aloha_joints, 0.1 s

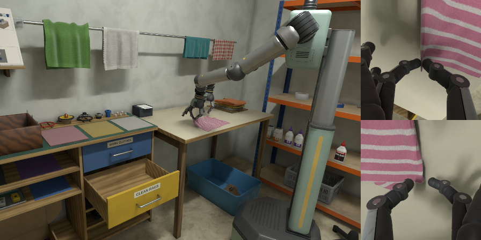R joints 49 18 -36 33 -65 -45 81, 639 -264 818, 4 5 -100, 99 -12 4, 22, tips 0 -21 145, 23 101 130, 0 19 147, -23 101 131. L joints 48 -1 -48 40 -52 -48 85, 639 -6 827, 18 -13 -98, -98 5 -19, 0, tips 0 11 144, 23 -78 145, 0 -7 145, -23 -78 145. Torso joints 885. Base. Camera 84 1497 1286, 39 -88 -29, -91 -42 6
[0.830, -0.012, -0.843, 0.692, -0.899, -0.836, 1.483, 0.00, 0.000, 0.011, 0.144, 0.023, -0.078, 0.145, 0.000, -0.007, 0.145, -0.023, -0.078, 0.145, 0.860, 0.312, -0.637, 0.573, -1.129, -0.785, 1.406, 0.18, 0.000, -0.021, 0.145, 0.023, 0.101, 0.130, 0.000, 0.019, 0.147, -0.023, 0.101, 0.131, 0.885, 0.000, 0.000, 0.000]

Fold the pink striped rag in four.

[0.830, -0.012, -0.843, 0.694, -0.900, -0.837, 1.484, 0.00, 0.000, 0.004, 0.141, 0.023, -0.078, 0.145, 0.000, 0.005, 0.140, -0.023, -0.077, 0.145, 0.834, 0.324, -0.618, 0.617, -1.168, -0.799, 1.467, 0.18, 0.000, -0.021, 0.145, 0.023, 0.103, 0.129, 0.000, 0.020, 0.147, -0.023, 0.103, 0.129, 0.885, 0.000, 0.000, 0.000]
